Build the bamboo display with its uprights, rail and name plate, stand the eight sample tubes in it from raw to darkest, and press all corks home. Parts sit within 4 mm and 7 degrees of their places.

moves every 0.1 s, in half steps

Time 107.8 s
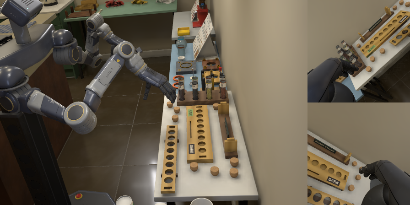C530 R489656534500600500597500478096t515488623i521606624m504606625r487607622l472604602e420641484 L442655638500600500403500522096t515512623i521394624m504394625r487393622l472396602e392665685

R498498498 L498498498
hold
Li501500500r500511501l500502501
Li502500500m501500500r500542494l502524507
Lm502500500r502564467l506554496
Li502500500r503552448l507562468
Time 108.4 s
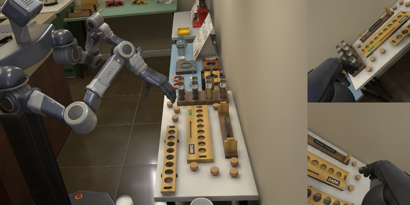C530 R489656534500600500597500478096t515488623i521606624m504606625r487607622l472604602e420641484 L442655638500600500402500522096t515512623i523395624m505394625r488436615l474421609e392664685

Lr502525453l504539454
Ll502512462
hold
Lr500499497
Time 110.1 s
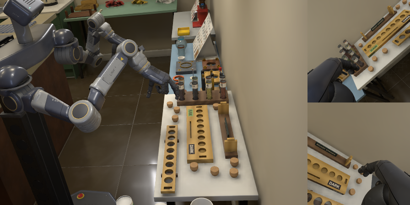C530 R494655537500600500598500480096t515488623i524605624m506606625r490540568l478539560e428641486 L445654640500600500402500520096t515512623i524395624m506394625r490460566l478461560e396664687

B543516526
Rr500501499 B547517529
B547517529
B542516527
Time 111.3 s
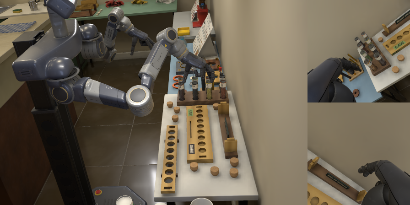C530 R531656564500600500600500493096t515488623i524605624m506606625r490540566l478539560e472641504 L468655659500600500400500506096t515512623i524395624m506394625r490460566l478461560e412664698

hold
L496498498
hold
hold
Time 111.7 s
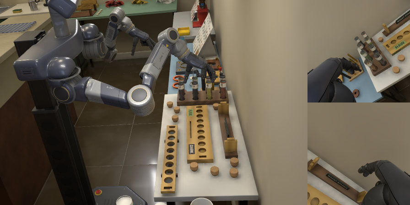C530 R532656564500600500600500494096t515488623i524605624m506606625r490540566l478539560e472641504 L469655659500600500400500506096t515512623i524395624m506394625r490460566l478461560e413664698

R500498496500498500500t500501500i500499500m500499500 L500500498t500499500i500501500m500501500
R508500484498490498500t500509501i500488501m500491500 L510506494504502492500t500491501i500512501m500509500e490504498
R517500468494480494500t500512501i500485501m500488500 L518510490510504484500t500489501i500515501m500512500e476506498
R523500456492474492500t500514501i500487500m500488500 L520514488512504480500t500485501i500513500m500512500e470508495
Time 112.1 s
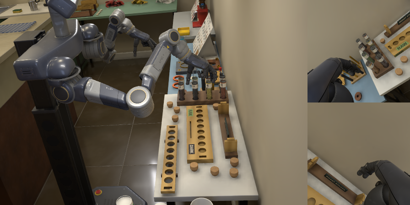C530 R534656561502600498600498501086t515495624i524595625m506599625r490540566l478539560e471642501 L472656659505600503400505508087t515505624i524405626m506401625r490460566l478461560e410665698

R525500450492470492500t500512500i500490500m500488500 L522516486512504480500t500488500i500510500m500512500e468514495
R527500448492468492500t500510500i500495500m500489500 L524516488512506478500t500490500i500505500m500511500
R529500451490468492500i500496500m500495500 L524516490512506478500i500504500m500505500
R529502451490468492500t500503500i500499500m501500500 L524516490510504480500i500501500m501500500
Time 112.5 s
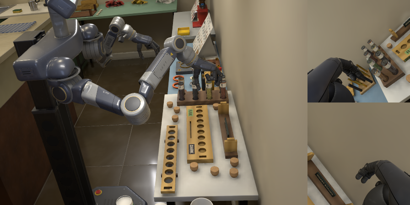C530 R541657550509599492596494525062t515508624i524586625m506586625r490540566l478539560e467643493 L478660657521597512403519513063t515492624i524414625m506414625r490460566l478461560e405671695

R529504451492466492500t500508500i500496500m500498500r500500499l501500499 L524516488510504480500t500492500i500504500m500502500r500500499l501500499
R527506450492466490500t500501500i500499500m500499500r500499500l501500500 L524516488512504478500t500499500i500501500m500501500r500501500l501500500
R527508450490468490500t500499500m500498500 L524516488512504478500t500494500i500504500m500504500r500500499l501500499
R525514450490468492500m500499500r500500501 L524516488512506480500t500503500i500499500m500501500r500500501l501500500
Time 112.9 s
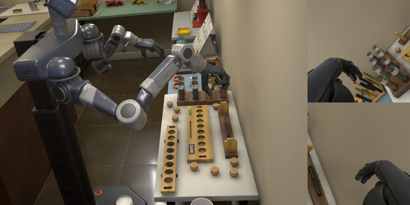C530 R548658539518598488586490550058t515511624i524584625m506585625r490540566l479539560e464646487 L485664655536591520407533518057t515488624i524417625m506415625r490460566l479461560e402681687

R525520452490468492500 L524516490512506480500t500503500l500501500
R525528458492468492500 L524518490512504478500l500500501
R521536460492468492500e488516490 L524518490512504478500
R517542464490466490500e488518492 L524518490512506480500r500500499
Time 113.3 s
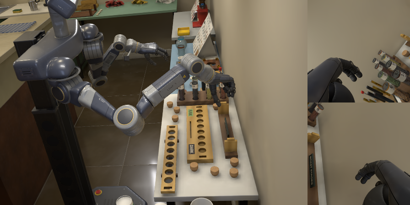C530 R554664530526596487571490570060t515509624i524584625m506585625r490540566l479539560e461649485 L491667653550582527414544525059t515490624i524416625m506416625r490460567l479461560e395692673

R513546470490466490500e490522498 L522516492512506480500l500500499e467538423
R508552478490468492500 L520514492510504482500e471528435
R506554484490468492500 L516512494508502486500e477514460
R504556490490468490500 L508506496504502492500e484504480
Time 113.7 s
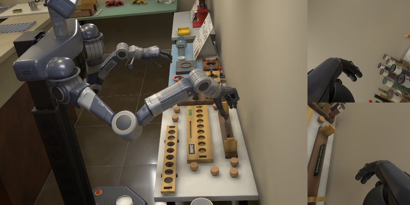C530 R557676524536593488550491586060t515509624i524584625m506585625r490540566l479539560e459655484 L497670652561573531421553532060t515491624i524416625m506416625r490460566l478461559e389698660

R500558494490468490500 Le494502494
R498558496490466492500 L498500500
R496558500490466492500
R496556500490468492500
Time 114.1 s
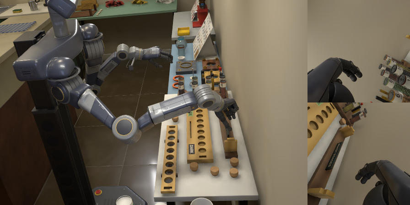C530 R558689523545589492526495596060t515509624i524584625m506585625r490540566l479539560e458660487 L497670652562572531422553533060t515491624i524416625m506416625r490460566l478461559e388698659

R496552500492472492500
R496540500494478494500
R496526500496484496500
R498512500498492498500
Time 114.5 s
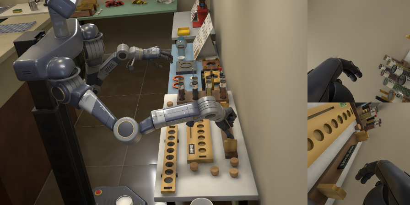C530 R558698524550587496509499600060t515509624i524584625m506585625r490540566l479539560e458663489 L497671652562572531422553533060t515491624i524416625m506416625r490460566l478461559e388698659

hold
R498498500
hold
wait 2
R496498500 L496500500
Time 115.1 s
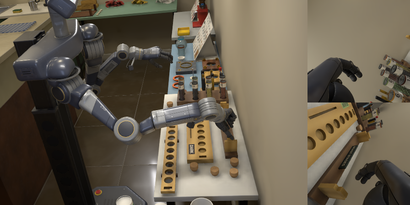C530 R558699524550587496508499600060t515509624i524584625m506585625r490540566l479539560e458663489 L497671652562572531422553533060t515491624i524416625m506416625r490460566l478461559e388698659

R496496500
hold
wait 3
L496502500
L496504496498500500500
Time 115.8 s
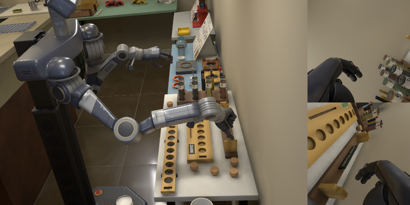C530 R558698523550587496508499600060t515509624i524584625m506585625r490540566l479539560e458663489 L497671652562572531422553533060t515491624i524416625m506416625r490460566l478461559e387697659

L496508494494502502500e498506488
L496512490492502502500e498508482
L496514486492502502500e496508478
L498516482490502502500e496508474
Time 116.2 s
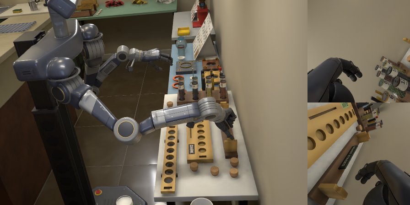C530 R558698523550587496508499600060t515509624i524584625m506585625r490540566l479539560e458663489 L496673649561574527422554531060t515491624i524416625m506416625r490460566l478461559e386699655

L498516480488504502500e497508470
L498516476488504502500e499510466
L501512472486504500500e503512462
L505508468484506498500e507512460
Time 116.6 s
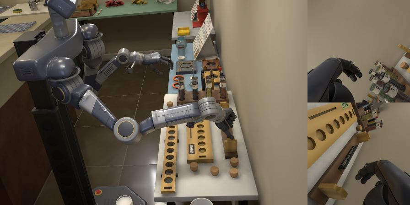C530 R558698523550587496508499600060t515509624i524584625m506585625r490540566l479539560e458663489 L497677644562577518422556528060t515491624i524416625m506416625r490460566l478461559e385700648

L509502466484506496500e511512456
L511494464484506494500e515512456
L513486462484506492500e521512458
L517478462484508490500e527510458
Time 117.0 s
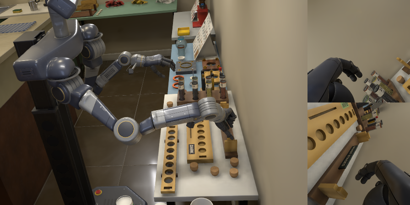C530 R558698523550587496508499600060t515509624i524584625m506585625r490540566l479539560e458663489 L500676635566575506426563524060t515491624i524416625m506416625r490460566l478461559e388703639

L521470464486508486500e531510461
L523462468488508484500e537510467
L523454470490508482500e543510473
L523448472494508480500e544506479
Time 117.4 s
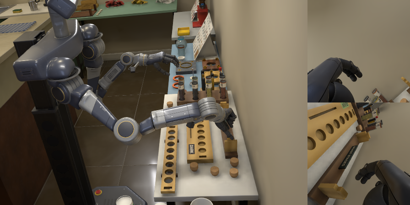C530 R558698523550587496508499600060t515509624i524584625m506585625r490540566l479539560e458663489 L506668627574567495435573522060t515491624i524416625m506416625r490460566l478461559e396705632

L522448478500508480500
L522450484506506480500
L520452484510506480500
L518452488512506480500e544500509
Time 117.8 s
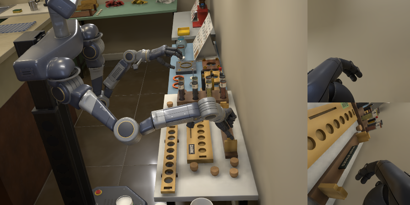C530 R558698523550587496508499600060t515509624i524584625m506585625r490540566l479539560e458663489 L511656623583556493448581528060t515491624i524416625m506416625r490460566l478461559e405706630

L514454490514506482500e542500521
L516456494520504482500e541498529
L514464494522504482500e535496531
L510472496522504484500e527496531
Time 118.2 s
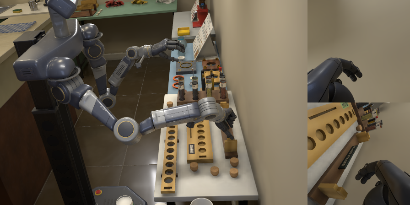C530 R558698523550587496508499600060t515509624i524584625m506585625r490540566l479539560e458663489 L516647621589545497460582541060t515491624i524416625m506416625r490460566l478461559e414706635

L508478498522502488500e525496534
L508484498522502490500e521494536
L506490500520502492500e515494536
L504496500520502494500e509492536
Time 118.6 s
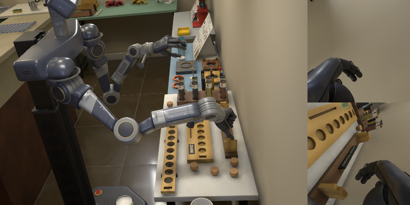C530 R558698523550587496508499600060t515509624i524584625m506585625r490540566l479539560e458663489 L518643621592539502466577554060t515491624i524416625m506416625r490460566l478461559e418704643

L504502502520502496500e505492536
L504506502518502496500e503492534
L502508502516500498500e501494530
L502508504516500500500e502494526
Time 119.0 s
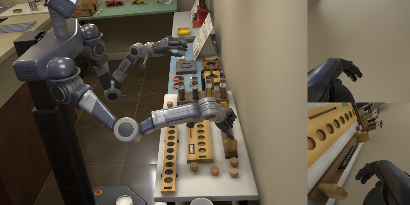C530 R558698523550587496508499600060t515509624i524584625m506585625r490540566l479539560e458663489 L519644621593536507469569565060t515491624i524416625m506416625r490460566l478461559e418703650

L500508504514502500500e500494524
L500508502510502500500e498496520
L498506502506500500500e500496514
L498504502504500500500e500498510
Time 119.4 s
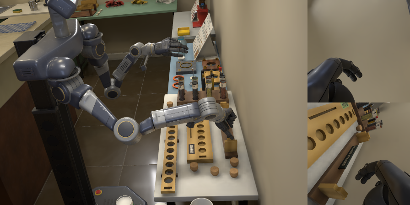C530 R558698523550587496508499600060t515509624i524584625m506585625r490540566l479539560e458663489 L520646622593535510469562572060t515491624i524416625m506416625r490460566l478461559e418702654

Le500498506
hold
hold
hold
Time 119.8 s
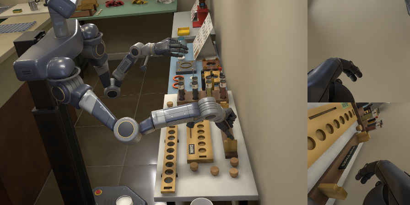C530 R558698523550587496508499600060t515509624i524584625m506585625r490540566l479539560e458663489 L520646622593535510469562572060t515491624i524416625m506416625r490460566l478461559e418702654

L522506486506506506500
L551512473512512514500
L569514465516518518500
L575516461516520520500
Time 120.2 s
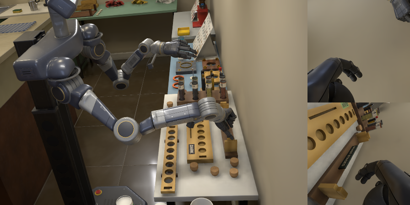C530 R558698523550587496508499600060t515509624i524584625m506585625r490540566l479539560e458663489 L532650616589545504471551581060t515491624i524416625m506416625r490460566l478461559e430694664

L577516459518520520500
L577516457518522520500
L575524457518522520500
L573534459518520520500
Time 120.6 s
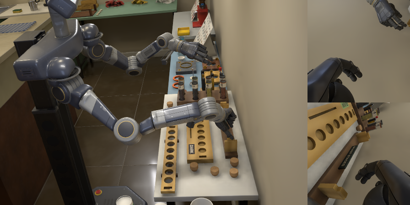C530 R558698523550587496508499600060t515509624i524584625m506585625r490540566l479539560e458663489 L549656607581559498477535591060t515491624i524416625m506416625r490460566l478461559e451678671

L567548463518520520500
L557560469518522522500
L544572475518522522500
L534580481516522520500
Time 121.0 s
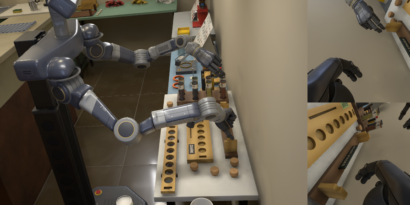C530 R558698523550587496508499600060t515509624i524584625m506585625r490540566l479539560e458663489 L561671600569572495488519597060t515491624i524416625m506416625r490460566l478461559e463667667

L522584488516522520500
L512586494518520520500e529480469
L506586496518520520500e527480468
L502580500516518518500
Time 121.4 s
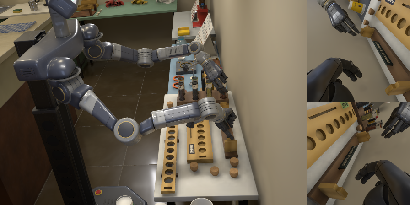C530 R558699523550587496508499600060t515509624i524584625m506585625r490540566l479539560e458663489 L564690598556583495501505600060t515491624i524416625m506416625r490460566l478461559e470663660

L498562500512514514500
L498542500510510510500
L498520500
L496504500502502502500
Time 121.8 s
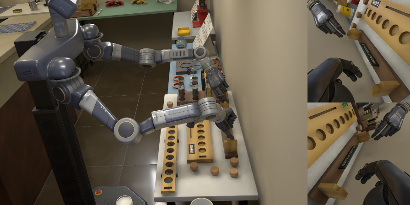C530 R558698523550587496508499600060t515509624i524584625m506585625r490540566l479539560e458663489 L564699598550586496508500600060t515491624i524416625m506416625r490460566l478461559e472662655

L496500502
hold
R498502500t500504500i500496500m500496500 L498502500t500496500i500504500m500504500
R498520500t500512500i500488500m500488500 L498518500t500488500i500512500m500512500
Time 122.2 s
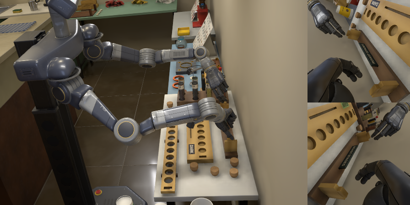C530 R558699523550587496508499600056t515511624i524582625m506583625r490540566l479539560e458663489 L564699598550587496508500600056t515489624i524418625m506418625r490460566l478461559e473662654

R498538502t500512500i500488500m500488500 L498536500500498498500t500488500i500512500m500512500
R498548502498498498500t500511500i500488500m500488500 L498548500t500489500i500512500m500512500
R498548502t500510500i500488500m500488500 L498548500t500490500i500512500m500512500
R496540502t500509500i500488500m500488500 L498538502t500490500i500512500m500512500
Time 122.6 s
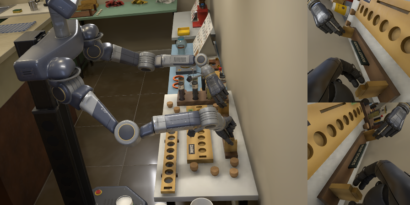C530 R558710524550586496507500600026t515525625i524566626m506566626r490540566l479539560e457667491 L564710599550586497507500600026t515475625i524434626m506434626r490460566l478461559e471666652

R498526502t500510500i500490500m500489500e500502506 L496526500t500490500m500508500
R496512502t500509500m500494500 L496512500500500498500t500491500i500506500m500506500
Rt500504500i500497500 Lt500496500
Rt500502500i500499500 Lt500499500
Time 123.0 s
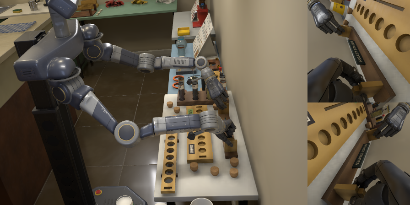C530 R558712524551586496507500600011t515533625i524559626m506559626r490540566l479539560e457668492 L564712599551586497507500600011t515467625i524441626m506441626r490460566l478461559e470667652

R498494500t501508497i499495498m500494497r500500498l500500499 L496494500t501491497i499506498m500505498r500500499l501500499
R496472500496502498500t502516494i498491497m499491496r500500497l500500497 L496470500502500498500t502482494i498509497m500508496r500500497l501500497
R490448500492500496500t502516494m499491496 L494442502506500496500t501483494e506476518
R468450499488500494500i499491497r500500497l501500497 L480426510512500492500t501486495m499508496r500500497e499474536
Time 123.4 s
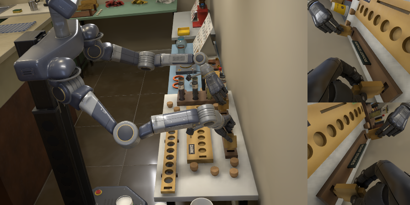C530 R557705523552585492508504600007t515535624i523558625m506557625r490540564l479539557e456667489 L563704599553585500507496600007t515465624i523442625m507442625r490460563l479461557e471665654

R440464497482500492500t501515495r500500497l501501497 L462426517518500488500t501488496m499507497r500500497l501499497
R416476494478500490500t501514495 L439452529520500486500t501489497i499507498m499506498
R404482494476498490500i498492497r500500497l500500498e431528455 L421482539520500486500t501490497i499506498r500500497
R404484494478498490500t501513495i498493497m500493497r500500497l500500498e435524463 L413504544518500488500m500505498r500499497l500500498
